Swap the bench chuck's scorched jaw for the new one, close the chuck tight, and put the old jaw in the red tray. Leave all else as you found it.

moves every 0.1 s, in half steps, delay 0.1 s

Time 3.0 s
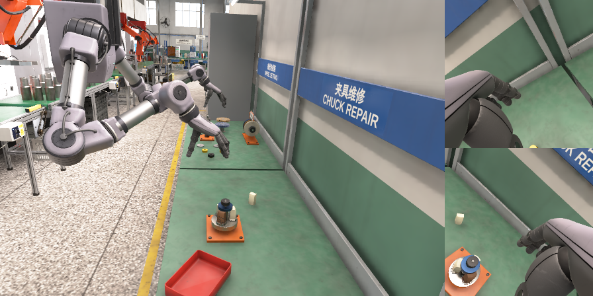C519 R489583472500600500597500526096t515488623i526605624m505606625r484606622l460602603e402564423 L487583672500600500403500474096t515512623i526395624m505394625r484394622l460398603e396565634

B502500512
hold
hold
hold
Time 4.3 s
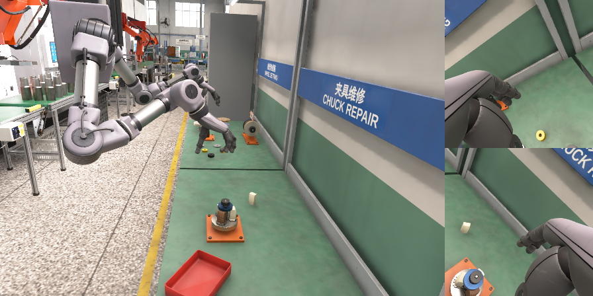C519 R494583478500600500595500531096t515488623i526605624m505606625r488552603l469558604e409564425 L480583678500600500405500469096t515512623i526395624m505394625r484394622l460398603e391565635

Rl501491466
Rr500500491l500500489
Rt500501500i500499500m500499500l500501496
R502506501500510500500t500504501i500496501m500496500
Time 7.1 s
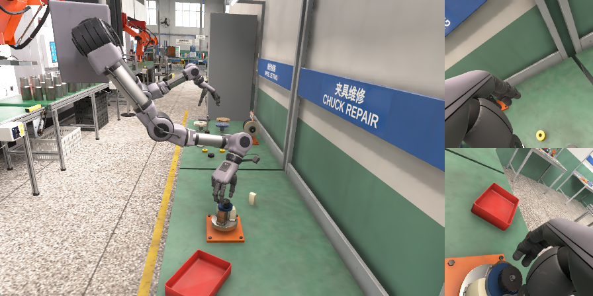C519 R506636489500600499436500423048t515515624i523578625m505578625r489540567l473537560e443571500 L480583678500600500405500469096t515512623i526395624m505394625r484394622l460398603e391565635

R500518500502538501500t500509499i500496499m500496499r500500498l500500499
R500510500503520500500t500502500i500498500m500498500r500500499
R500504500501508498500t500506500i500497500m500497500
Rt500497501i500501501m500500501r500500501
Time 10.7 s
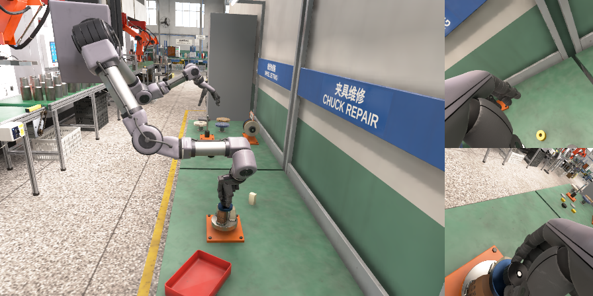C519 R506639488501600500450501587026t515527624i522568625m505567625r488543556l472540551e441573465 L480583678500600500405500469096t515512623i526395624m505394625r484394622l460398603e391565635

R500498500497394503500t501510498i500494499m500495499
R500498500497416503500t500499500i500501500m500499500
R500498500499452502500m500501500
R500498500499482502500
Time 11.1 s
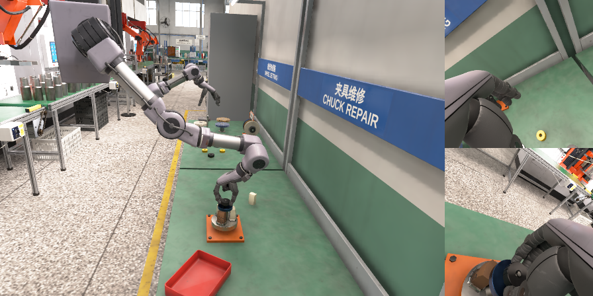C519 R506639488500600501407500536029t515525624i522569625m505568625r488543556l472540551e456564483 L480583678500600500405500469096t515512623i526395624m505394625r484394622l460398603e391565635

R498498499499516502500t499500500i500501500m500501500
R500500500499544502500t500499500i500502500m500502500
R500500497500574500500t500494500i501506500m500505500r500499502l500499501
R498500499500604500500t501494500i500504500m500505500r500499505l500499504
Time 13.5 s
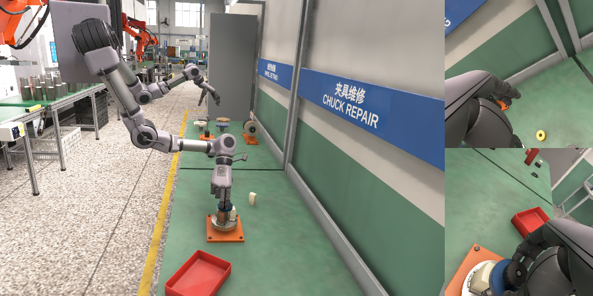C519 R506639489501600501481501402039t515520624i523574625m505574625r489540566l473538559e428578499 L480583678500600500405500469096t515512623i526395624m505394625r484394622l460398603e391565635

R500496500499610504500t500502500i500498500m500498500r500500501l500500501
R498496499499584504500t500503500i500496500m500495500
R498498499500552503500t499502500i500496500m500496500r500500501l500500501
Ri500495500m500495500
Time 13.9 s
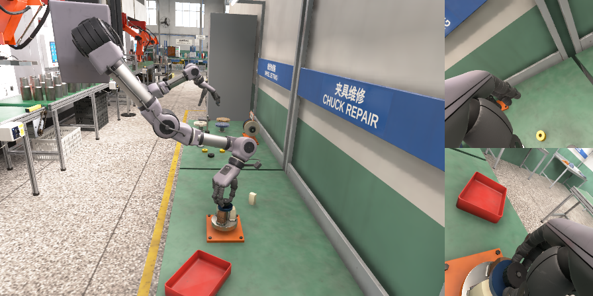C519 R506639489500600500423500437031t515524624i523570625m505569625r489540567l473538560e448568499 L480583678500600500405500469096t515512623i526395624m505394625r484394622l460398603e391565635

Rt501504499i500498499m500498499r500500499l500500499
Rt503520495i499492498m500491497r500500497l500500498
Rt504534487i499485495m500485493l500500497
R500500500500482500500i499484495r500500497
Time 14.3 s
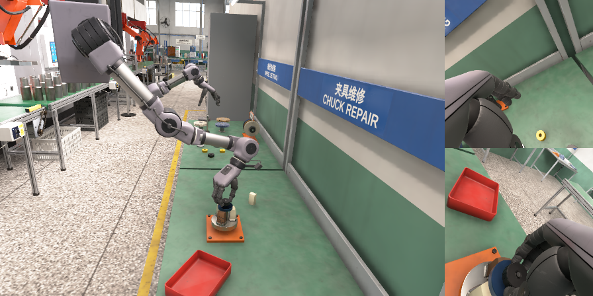C519 R506639489500600500420500440027t515526624i522568625m505567625r489540565l473538559e450566498 L480583678500600500405500469096t515512623i526395624m505394625r484394622l460398603e391565635

R500500500500458500500t504529490i499485496r500500497l500500498
R500500500500426500500t504526491i499486496m500487495r500500497l500500498
R500500500500398500500t503524493i499487497m500488496r500500497l500500498
R497500500500380497500t503523493m500489496r500500497l500500498
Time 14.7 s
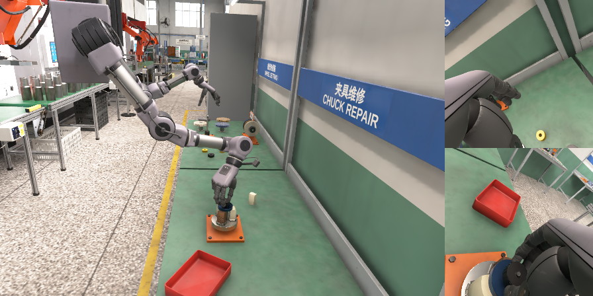C519 R506639489499600500448500415026t515527624i522568625m505567625r489540561l473538556e444570500 L480583678500600500405500469096t515512623i526395624m505394625r484394622l460398603e391565635

R497500500500376497500t503522493i499488497l500500498
R497500500498374499500t502521493r500501497l500501498
R500500500500378500500l500501498
R500500500500378500500t501520494m500490496l500501498
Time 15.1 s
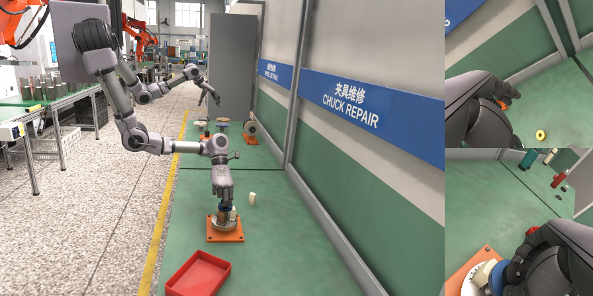C519 R506639489499600500532500405026t516527624i522569625m505567625r488541557l473538553e421581498 L480583678500600500405500469096t515512623i526395624m505394625r484394622l460398603e391565635

R498500499501374498500i499488497r500501499
R498500499501376498500
R498500499501376498500r500502499l500501499
R498500499503376500500
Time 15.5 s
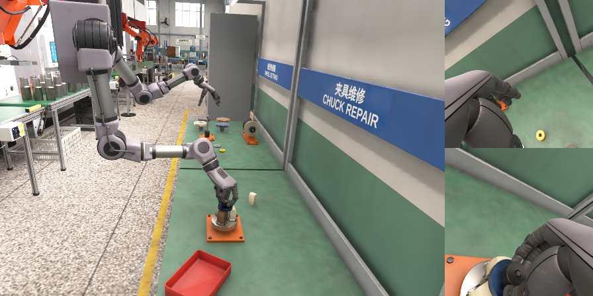C519 R506639488499600499594501466026t516526624i522569625m505567625r488542556l473539552e404585486 L480583678500600500405500469096t515512623i526395624m505394625r484394622l460398603e391565635

R498500499503376500500
R498500499503378500500
R498500499504376501500
R500500500503376503500
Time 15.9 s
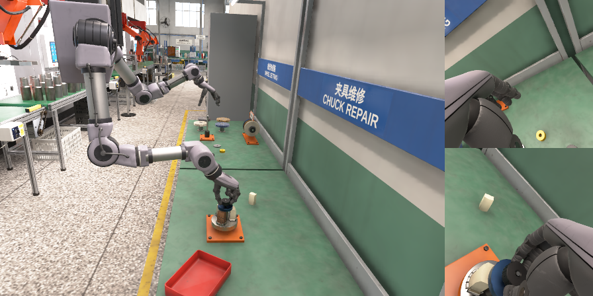C519 R506639488500600498586500550026t516527624i522569625m505567625r488543555l472540551e405583465 L480583678500600500405500469096t515512623i526395624m505394625r484394622l460398603e391565635

R500500500503374503500
R498500499503376503500
R498500499503376503500m500490497
R498500499500378503500
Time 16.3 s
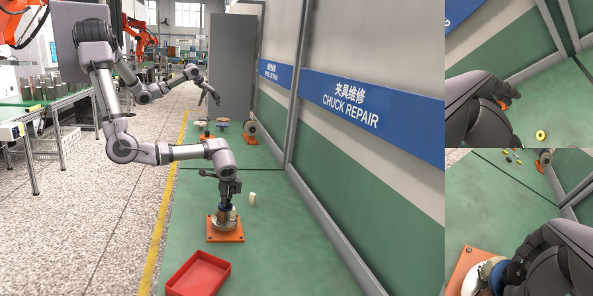C519 R506639488501600499514501599026t515527624i522569625m505567625r488543555l472540551e424577455 L480583678500600500405500469096t515512623i526395624m505394625r484394622l460398603e391565635

R500500500500378503500
R500500500500376503500t501519494
R498500499499376504500t501517495i499489497m500491497
R498498499497390503500t500508498i500495499m500496499
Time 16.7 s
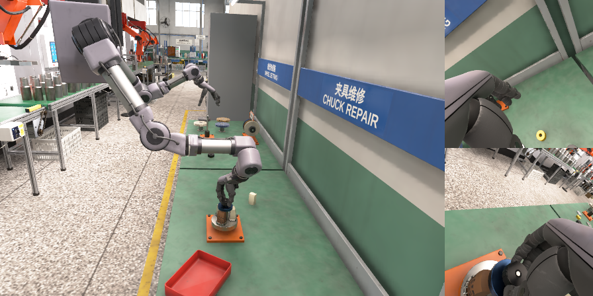C519 R506639488502600501433501574026t515527624i522569625m505567625r488543555l472540551e446570470 L480583678500600500405500469096t515512623i526395624m505394625r484394622l460398603e391565635

R498498499497418503500t501500500i500501500m500499500
R498498499499450502500t500499500m500501500
Ri500501500
R498500499499514502500t499500500i500501500m500501500
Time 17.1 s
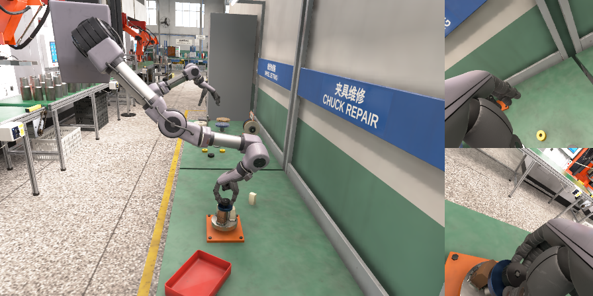C519 R506638488500600501405500532030t516524624i523570625m505568626r488543555l472540551e457563484 L480583678500600500405500469096t515512623i526395624m505394625r484394622l460398603e391565635

R500500500499544502500t500499500i500502500m500502500
R500500497500576500500t500496500i500504500m500506500r500499502l500499501
R498502499500604500500t500495500r500499505l500499504
R497502497500620500500t500497500m500503500r500499505l500499504
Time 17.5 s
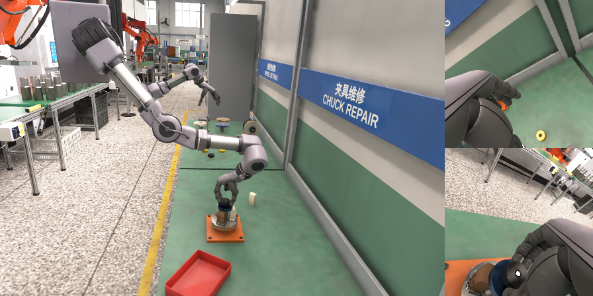C519 R506638488500600499424501565036t515522624i523573625m505573626r488542557l472539551e454566479 L480583678500600500405500469096t515512623i526395624m505394625r484394622l460398603e391565635

R497500500503624500500r500499505l500499505
R499498502503624500500r500499505l500499504
R497498503503624500500r500499504l500499504
R497498503501626498500r500499503
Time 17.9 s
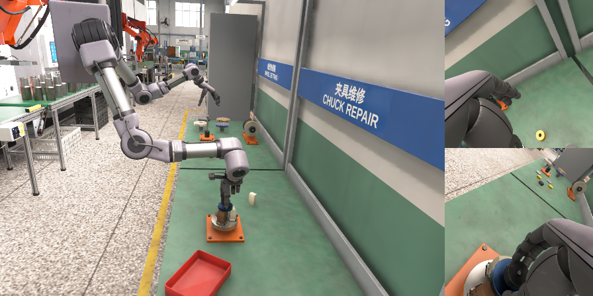C519 R506639488499600498501502600040t515520624i523574625m505574626r489541564l473538557e434575460 L480583678500600500405500469096t515512623i526395624m505394625r484394622l460398603e391565635

R497500503503626497500r500499502
R497500503503626497500
R499498504503626497500
R499498504500624497500
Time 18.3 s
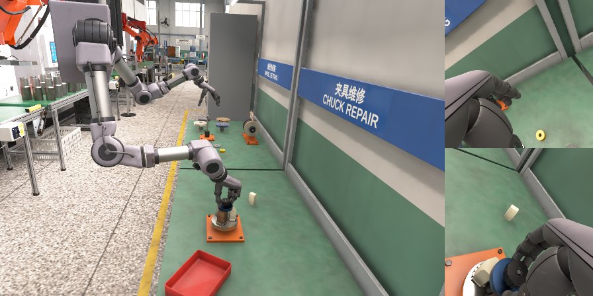C519 R506639488498600500578502562040t515520624i523574625m505574626r489540566l473538559e412581457 L480583678500600500405500469096t515512623i526395624m505394625r484394622l460398603e391565635

R499498504500624497500
R500500503498626499500
R502500504498626499500
R503498505497624497500
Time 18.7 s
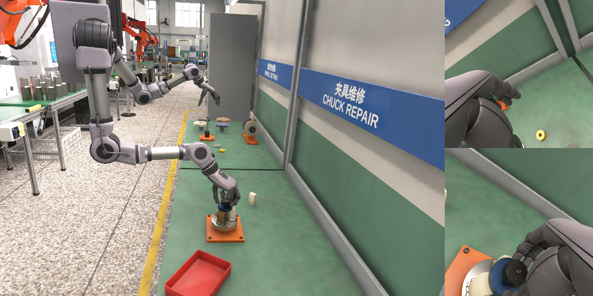C519 R505639488498600501598502478040t515520624i523574625m505574626r489540566l473538559e402585477 L480583678500600500405500469096t515512623i526395624m505394625r484394622l460398603e391565635

R502498504496624499500
R502498504497626500500
R503498503497626500500
R503498500497624500500
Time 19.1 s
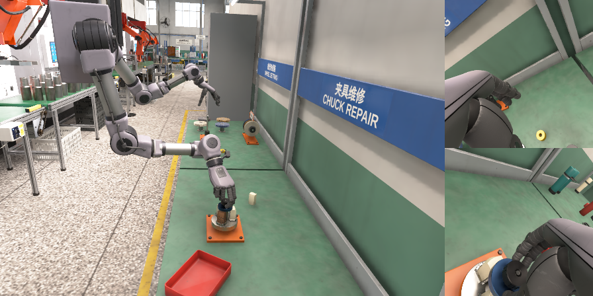C519 R506639489500600501546501411040t515520624i523574625m505574626r489540566l473538559e412583494 L480583678500600500405500469096t515512623i526395624m505394625r484394622l460398603e391565635

R503498500499628502500i500499500m500499500
R503498500499624502500
R503496500499624502500t500506499i500497499m500496499r500500499
R500496500499608502500t500502500i500498500m500497500r500501500
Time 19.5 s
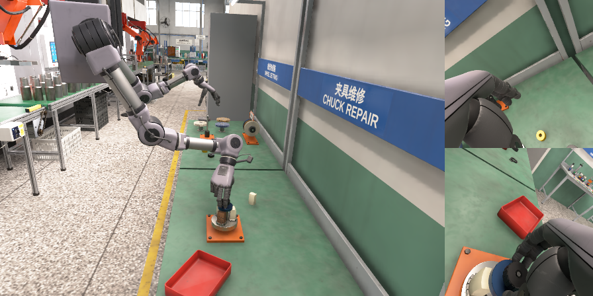C519 R506639489501600500460500409039t515520624i523574625m505573626r489540566l473538559e434575500 L480583678500600500405500469096t515512623i526395624m505394625r484394622l460398603e391565635

R500496500500582503500t500504500i500496500m500495500r500500501
R497500500500550503500m500495500r500500501
R500498500502522501500t500503500i500496500m500495500
Rt500498500i500496500m500499500
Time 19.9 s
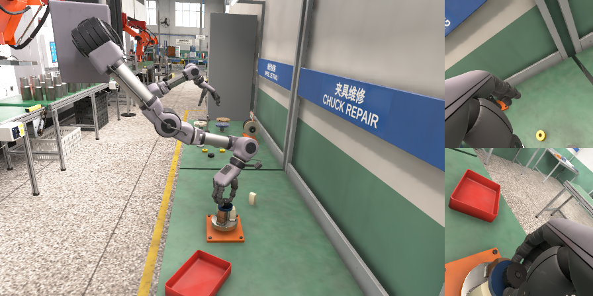C519 R506638488500600499420500440030t515523624i522569625m505568625r489540567l473538559e450567499 L480583678500600500405500469096t515512623i526395624m505394625r484394622l460398603e391565635

Ri500495500
Rt501506499i500498499m500496498r500500499
R502500501500482500500t501515497i500495498m500492497r500500497l500500498
R500500503500458500500t501516497i500494498
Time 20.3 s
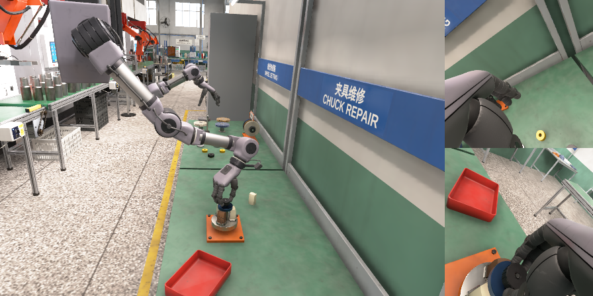C519 R506638488500600500420500440029t515523624i522568625m505567625r489540566l473538559e450566498 L480583678500600500405500469096t515512623i526395624m505394625r484394622l460398603e391565635

R499502502500424500500i499493498r500500497l500500497
R499502502500398500500t501515496i499491498m500491497r500500497
R499500502500382500500t501517496i499490498m500490497r500500497l500500498
R499500502501376498500t501519494i499489497m500489496r500500497l500500498
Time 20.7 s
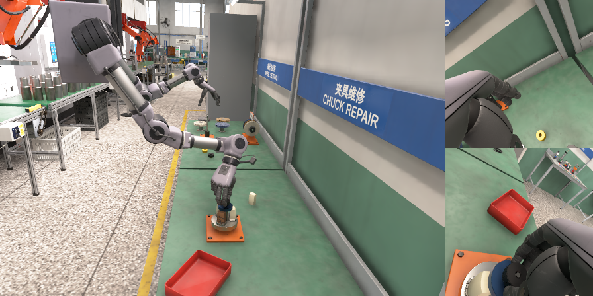C519 R506638488499600500467500406027t515525624i522568625m505566625r489540562l473538556e439573500 L480583678500600500405500469096t515512623i526395624m505394625r484394622l460398603e391565635

R497502500500374497500t501519495r500500497l500500498
R497502500500374497500l500501498
R497500500498372499500r500501497l500501498
R497500500500374500500
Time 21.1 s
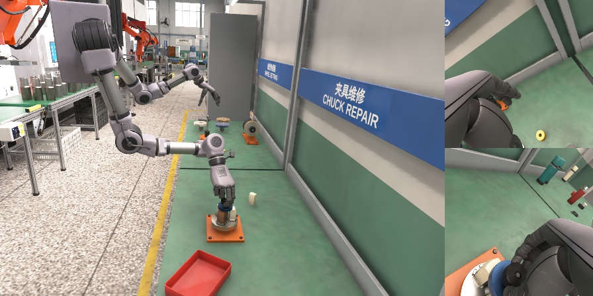C519 R506638488499600500552501415026t515525624i522567625m505566625r489540558l473538553e416582496 L480583678500600500405500469096t515512623i526395624m505394625r484394622l460398603e391565635

R497502500501376498500
R496502499501378498500r500501499l500501499
R496500499501374498500
R497500497503374500500
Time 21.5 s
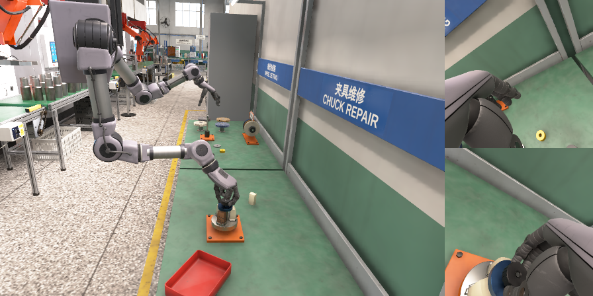C519 R506638488499600499599501487026t515526624i522568625m505566625r488542556l473539552e402585481 L480583678500600500405500469096t515512623i526395624m505394625r484394622l460398603e391565635

R498500499503376500500
R498500499503378500500
R498500499502376501500
R498500499502376501500
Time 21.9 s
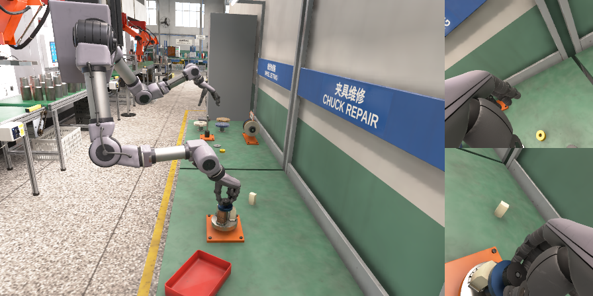C519 R506638488500600499574501568026t515526624i522568625m505566625r488542556l472539552e408582460 L480583678500600500405500469096t515512623i526395624m505394625r484394622l460398603e391565635

R500500497503372503500
R500500497503374503500
R500500497502376501500
R500500497500376503500
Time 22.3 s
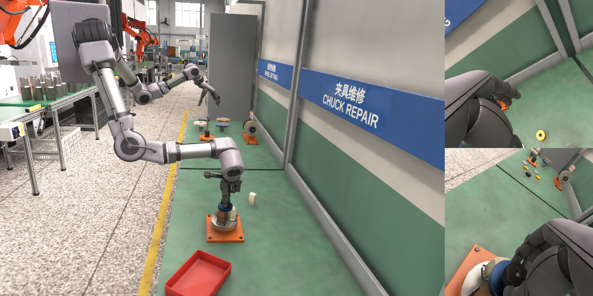C519 R506638488501600499494501600026t515526624i522568625m505566625r488542556l472539552e429576457 L480583678500600500405500469096t515512623i526395624m505394625r484394622l460398603e391565635

R501500498500372503500
R501500498500376503500t500517496i499490498m500490497r500501500l500501499
R500498500499392502500t500508498i500496499m500495498
R500498500499418502500t500499500i500499500m500499500r500499500l500499500
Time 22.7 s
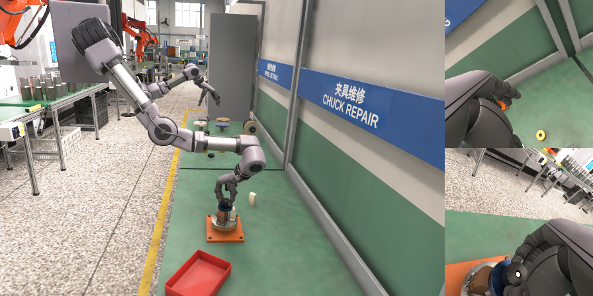C519 R506638488501600501419500558027t515526624i522568625m505567625r488542556l472540551e451568475 L480583678500600500405500469096t515512623i526395624m505394625r484394622l460398603e391565635

R500500500499452502500i500501500m500501500r500499500l500499501
hold
R498500499497514500500t500499500i500501500m500501500
R498500499499542502500t500498500i500501500m500502500
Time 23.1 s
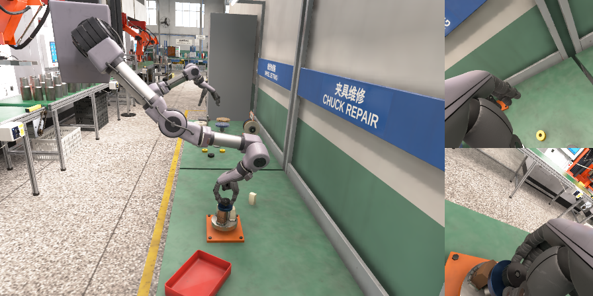C519 R506638489500600501406500533030t516524624i523570625m505568626r488542556l472539552e457563485 L480583678500600500405500469096t515512623i526395624m505394625r484394622l460398603e391565635

R500500497500574500500t500495500i500504500m500506500r500500502l500500501
R500500497500602500500r500499505l500499504
R497502497500620500500t500498500r500498506l500499505
R497500500503626500500r500499506l500499505
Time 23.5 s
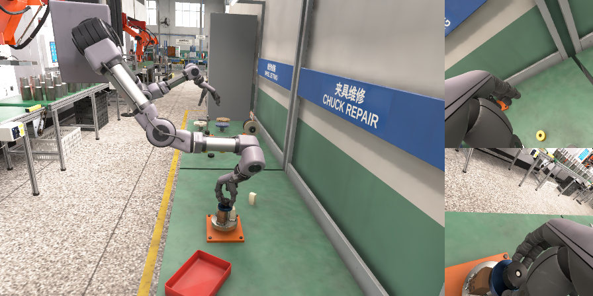C519 R506638488500600499439501579039t515520624i523574625m505574626r488541559l473539554e450568474 L480583678500600500405500469096t515512623i526395624m505394625r484394622l460398603e391565635

R499498502503626500500r500500505l500499504
R497498500503624500500
R497500500501626498500r500500502
R497500503501626498500
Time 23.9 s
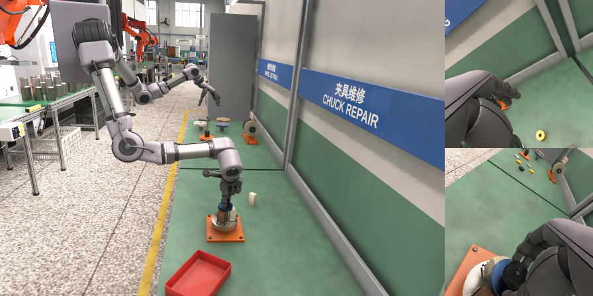C519 R506638488499600499523502597039t515520624i523574625m505574626r489540565l473537559e428576457 L480583678500600500405500469096t515512623i526395624m505394625r484394622l460398603e391565635

R499500504503626497500
R499500504501622496500
R499500502500624497500
R500498503498622499500
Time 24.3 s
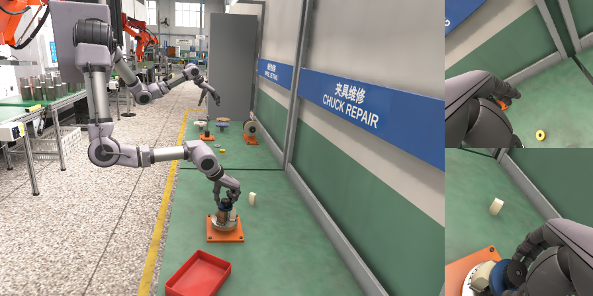C519 R505638488499600500590501544039t515520624i523574625m505574626r489540566l473537559e407582461 L480583678500600500405500469096t515512623i526395624m505394625r484394622l460398603e391565635

R500500503498626499500
R500500506497626497500
R502500504496626499500
R503498503497624500500
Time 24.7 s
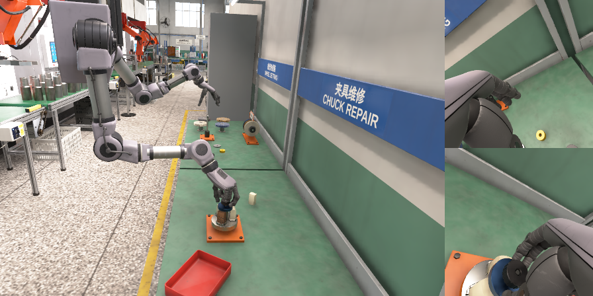C519 R505639488499600501591501458039t515520624i523574625m505574626r489540566l473537559e402585482 L480583678500600500405500469096t515512623i526395624m505394625r484394622l460398603e391565635

R503498503497626500500
R502498501497626500500
R502498501497624500500
R503498500499626502500i500499500m500499500
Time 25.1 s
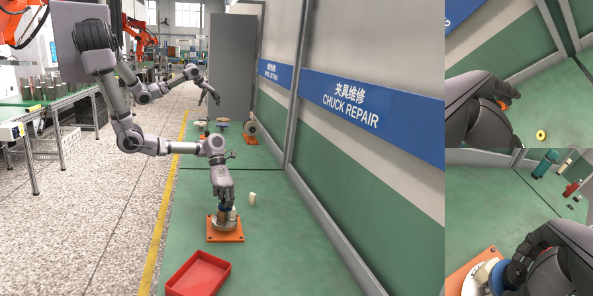C519 R506639489500600501525501403039t515520624i523574625m505574626r489540566l473537559e417582496 L480583678500600500405500469096t515512623i526395624m505394625r484394622l460398603e391565635

R503498500499626502500t500501500
R503496500497622503500t500507499i500497499m500496499r500500499l500500499
R501496498499606504500t500501500i500498500m500498500r500500501l500500501
R500496500500580503500t500503500i500496500m500495500
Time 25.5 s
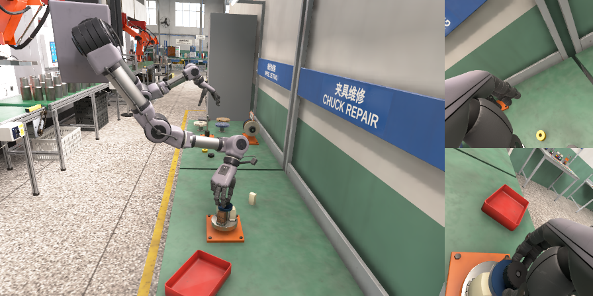C519 R506638489501600500442500419034t515523624i523572625m505572625r489540565l473537559e440572500 L480583678500600500405500469096t515512623i526395624m505394625r484394622l460398603e391565635

R498498499500552503500t499502500m500496500r500500501l500500501
Rt500503500i500496500m500495500
Rt500498500i500496500m500496500
R499500502500500500500t501503499i500498499m500498499r500500499l500500499
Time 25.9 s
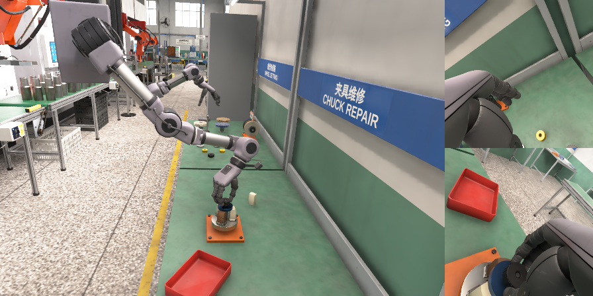C519 R506638488500600500420500440030t515524624i522569625m505568626r489540567l473537560e450566498 L480583678500600500405500469096t515512623i526395624m505394625r484394622l460398603e391565635

Rt501513498i500496499m500495498r500500497l500500498
Rt502521495i499492498m500492497l500500497
R500498500500482500500t502521495i499491498m500491497r500500497
R500500500500458500500t502520494i499489497m500489496r500500497l500500497
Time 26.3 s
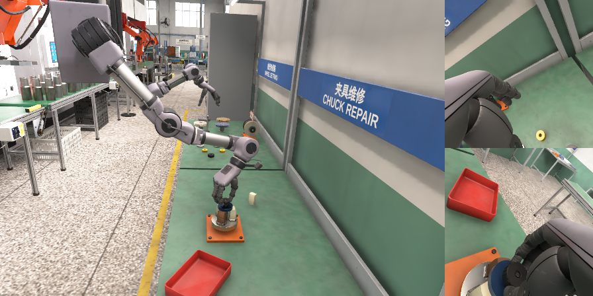C519 R506638489500600500420500440027t515526624i522568625m505567625r489540564l473537558e450566498 L480583678500600500405500469096t515512623i526395624m505394625r484394622l460398603e391565635

R500500500500424500500i499488497r500500497
R500500500500396500500t501520494r500500497l500500498
R499500502501382498500r500500497l500500498
R499500502501374498500
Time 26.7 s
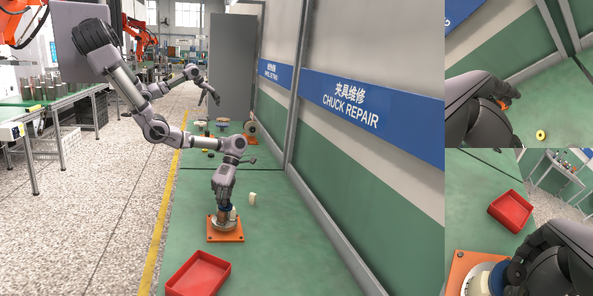C519 R506638489499600500467500406026t515526624i522568625m505567625r489540560l473537555e439573500 L480583678500600500405500469096t515512623i526395624m505394625r484394622l460398603e391565635

R497500500498376499500r500501497l500501498
R497500500498376499500
R497500500501376498500
R498500499501376498500r500501499l500501499
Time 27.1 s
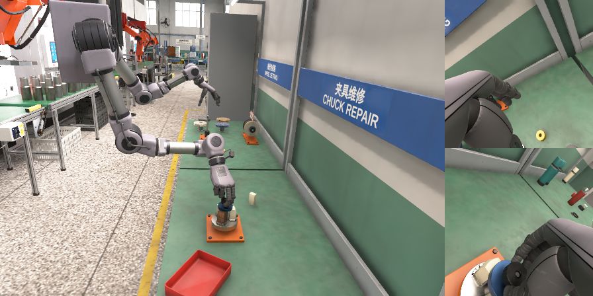C519 R506638488499600500543500410026t515526624i522568625m505567625r488541557l473538553e416582496 L480583678500600500405500469096t515512623i526395624m505394625r484394622l460398603e391565635

R498500499501374498500
R498500499501374498500
R498500499503376500500r500501499l500501499
R498500499503378500500
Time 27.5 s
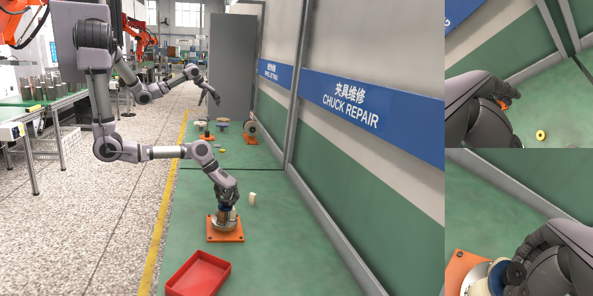C519 R506638488499600499599501487026t515526624i522568625m505567625r488542556l472539552e402585481 L480583678500600500405500469096t515512623i526395624m505394625r484394622l460398603e391565635

R498500499503378500500
R498500499503376500500
R498500499503374503500
R498500499503374503500
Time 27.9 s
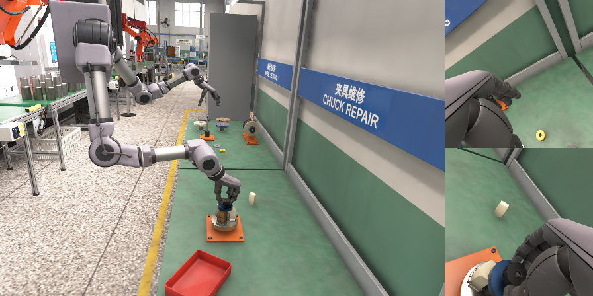C519 R506638488501600498573501568026t515526624i522568625m505567625r488543555l472540551e408582460 L480583678500600500405500469096t515512623i526395624m505394625r484394622l460398603e391565635

R498500499503376503500
R500500497503376503500
R501500498502374504500
R500500500500376503500
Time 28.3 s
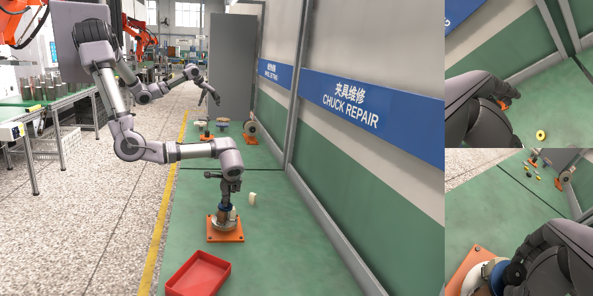C519 R506638488501600499492501600026t515527624i522568625m505567625r488543555l472540551e429576457 L480583678500600500405500469096t515512623i526395624m505394625r484394622l460398603e391565635

R500500500500378503500
R500498500499376502500t500518495i499490497m500490496
R500498500499392502500t500508498i500495499m500495499
R500498500497416503500t501500500i500500501m500499500
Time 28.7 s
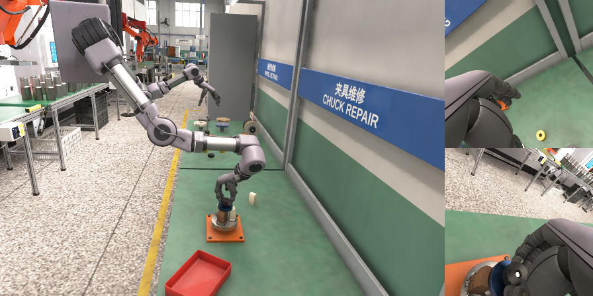C519 R506638488501600501419501559026t515526624i522568625m505567625r488543555l472540551e450568475 L480583678500600500405500469096t515512623i526395624m505394625r484394622l460398603e391565635

R500498500497450503500t500499500i500501500m500501500
hold
R498500499499514502500t499500500i500501500m500501500
R498500499500544500500t499499500i500502500m500502500
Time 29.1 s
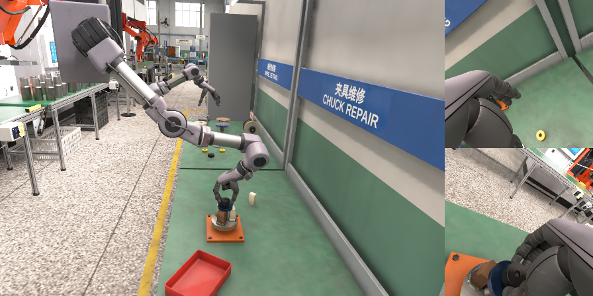C519 R506638488500600500406500533030t516524624i523570625m505568625r488543555l472540551e457563485 L480583678500600500405500469096t515512623i526395624m505394625r484394622l460398603e391565635

R500500497500576500500t500495500i500505500m500506500r500499502l500499501
R500502497500604500500t500495500i500504500r500499505l500499504
R498500499500620500500t500497500i500502500r500497506l500499504
R497500500503624500500r500498507l500499505
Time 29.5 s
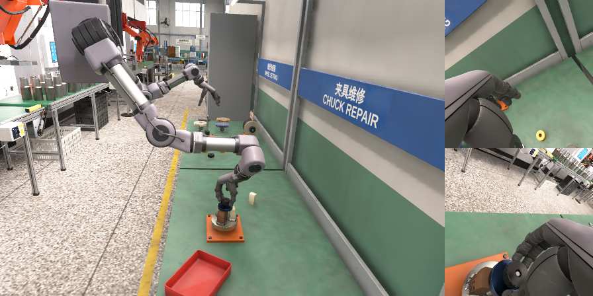C519 R507638488500600499440501580039t515520624i523574626m505574625r488542559l473539554e450568474 L480583678500600500405500469096t515512623i526395624m505394625r484394622l460398603e391565635

R497500500503624500500r500499505l500499504
R497498500503624500500r500500504l500499504
R496498502501624498500
R497500503503626497500
